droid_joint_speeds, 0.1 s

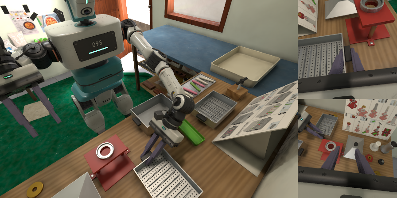R joints 62 72 -22 131 -100 97 42, 449 -315 271, 66 7 -74, 10 -99 0, 52. L joints 74 -5 -57 26 -88 74 -71, 615 -98 35, -3 -67 -74, -100 4 1, 23. Torso joints 267. Base. Camera 837 -248 600, -58 45 -68, 64 77 -3

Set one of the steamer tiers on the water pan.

[0.01, -0.02, -0.01, -0.01, -0.01, 0.01, 0.00, 0.60, 0.01, 0.34, -0.03, 0.82, -0.04, 0.02, 0.71, 1.00, 0.000, 0.000, 0.000, 0.00]
